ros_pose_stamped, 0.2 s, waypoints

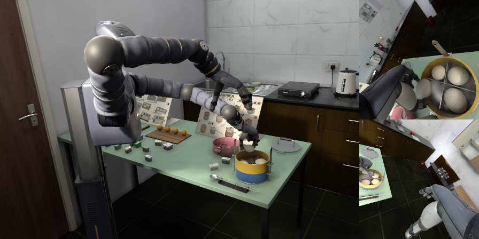R 463 -270 464, 0 0 -100, 100 0 0, 96, tips 15 -12 123, 21 106 124, 4 106 125, -13 107 122, -28 104 102. L 640 88 136, -1 17 -99, -100 -9 0, 30, tips 15 -14 124, 15 -75 125, 6 -43 69, -10 -41 62, -21 -40 56. Base. Camera 246 -1203 764, 5 94 -33, 100 -7 -7
right_pose: {position: {x: 0.4629, y: -0.2705, z: 0.4638}, orientation: {x: -0.707, y: -0.707, z: 0.000, w: 0.000}}
right_gripper: {position: 0.0960}
right_thumb: {thumb_x: 0.0150, thumb_y: -0.0120, thumb_z: 0.1231}
right_index: {index_x: 0.0211, index_y: 0.1057, index_z: 0.1242}
right_middle: {middle_x: 0.0040, middle_y: 0.1063, middle_z: 0.1253}
right_ring: {ring_x: -0.0125, ring_y: 0.1067, ring_z: 0.1216}
right_little: {little_x: -0.0281, little_y: 0.1044, little_z: 0.1022}
left_pose: {position: {x: 0.6396, y: 0.0876, z: 0.1358}, orientation: {x: -0.736, y: 0.671, z: 0.062, w: 0.058}}
left_gripper: {position: 0.0300}
left_thumb: {thumb_x: 0.0146, thumb_y: -0.0143, thumb_z: 0.1239}
left_index: {index_x: 0.0148, index_y: -0.0754, index_z: 0.1251}
left_middle: {middle_x: 0.0064, middle_y: -0.0433, middle_z: 0.0694}
left_ring: {ring_x: -0.0097, ring_y: -0.0408, ring_z: 0.0620}
left_little: {little_x: -0.0214, little_y: -0.0396, little_z: 0.0559}
base: {forward: 0.0000, left: 0.0000, turn_left: 0.000}

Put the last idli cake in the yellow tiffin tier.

right_pose: {position: {x: 0.4628, y: -0.2700, z: 0.4640}, orientation: {x: -0.707, y: -0.707, z: 0.000, w: 0.000}}
left_pose: {position: {x: 0.6395, y: 0.0882, z: 0.1359}, orientation: {x: -0.736, y: 0.671, z: 0.062, w: 0.058}}
left_gripper: {position: 0.0152}
left_thumb: {thumb_x: 0.0139, thumb_y: -0.0173, thumb_z: 0.1239}
left_index: {index_x: 0.0149, index_y: -0.0720, index_z: 0.1247}
left_middle: {middle_x: 0.0064, middle_y: -0.0433, middle_z: 0.0699}
left_ring: {ring_x: -0.0098, ring_y: -0.0410, ring_z: 0.0621}
left_little: {little_x: -0.0213, little_y: -0.0403, little_z: 0.0552}
